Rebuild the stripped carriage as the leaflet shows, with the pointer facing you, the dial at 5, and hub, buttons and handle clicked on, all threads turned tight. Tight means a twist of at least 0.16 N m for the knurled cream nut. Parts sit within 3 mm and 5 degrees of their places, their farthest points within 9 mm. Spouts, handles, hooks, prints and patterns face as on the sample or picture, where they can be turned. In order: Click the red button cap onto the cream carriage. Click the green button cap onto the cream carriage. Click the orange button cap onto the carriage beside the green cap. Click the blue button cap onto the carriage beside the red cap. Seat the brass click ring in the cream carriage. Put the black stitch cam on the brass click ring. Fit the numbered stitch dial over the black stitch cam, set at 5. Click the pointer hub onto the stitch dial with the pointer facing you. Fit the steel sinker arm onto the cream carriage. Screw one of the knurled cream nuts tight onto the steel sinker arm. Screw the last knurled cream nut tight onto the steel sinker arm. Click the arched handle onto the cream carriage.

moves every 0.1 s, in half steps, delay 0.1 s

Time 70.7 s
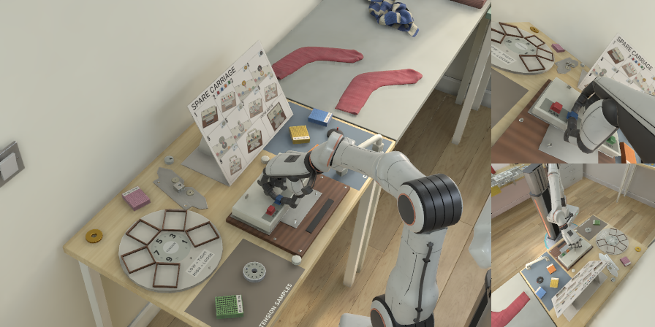C544 R527833557498600502418497557002t525550654i526582656m509564589r485560580l469560572e588721455

R500498500t500504499i501496498r500501499
R502498500t500501500i500498500
Rt500499500i500501500r500499500
Rt500499500i500501500r500499500
Rt500498499i500502499
Rt500497500i500502500
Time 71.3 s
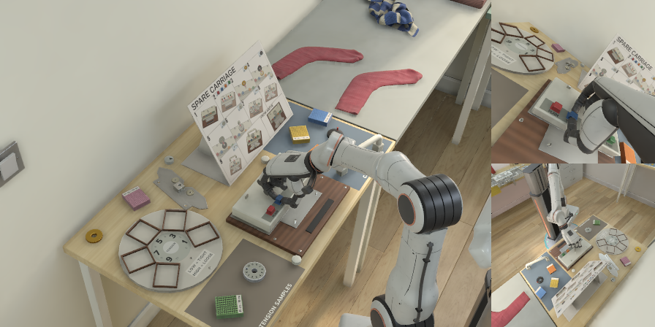C544 R527833557498600502418497557004t525548654i526584656m509564589r486559580l469559572e588721455

Rt500496500i499503500
R500498500t500498500
R500492498i499503500m500498505r500500504l500499502
R500486498t500505500i500497500m500497517r500498514l501496512
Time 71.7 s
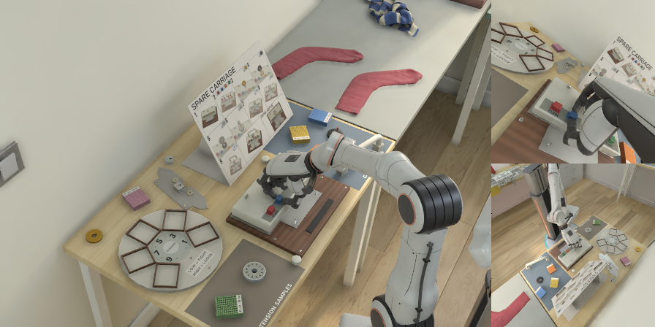C544 R527833557498600502418497557009t525545654i525586656m509564589r486559580l469559572e588721455

R500478500t500506501i501496501
R500476500i501495500
R502482502t500503500i501495500
R502488502t500503500i500495500
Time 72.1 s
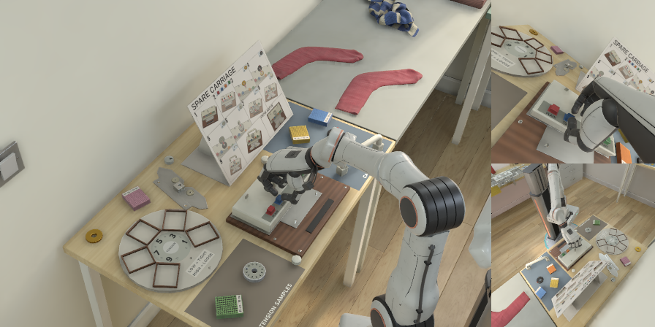C544 R527828557498600502418497557000t525551655i526582657m509561605r486557594l470555584e589721453

R502494502i500495500
Rt499503500i500495500
Rt500504500i501495500
Rt500504500
